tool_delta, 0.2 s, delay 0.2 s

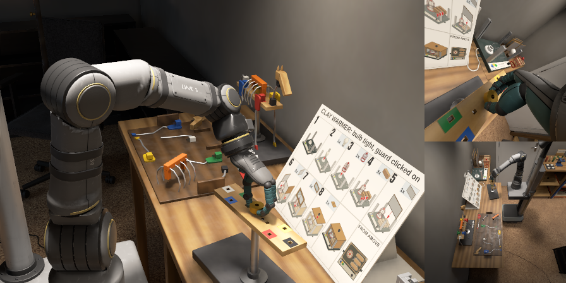R 88 553 838, -5 100 0, 69 4 -72, 20, tips 12 23 104, 20 55 105, 5 54 105. Base. Camera 761, 0 44 90, 100 0 0

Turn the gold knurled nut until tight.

R501499498499501608486t506522493i499489497m500494498 B500500500
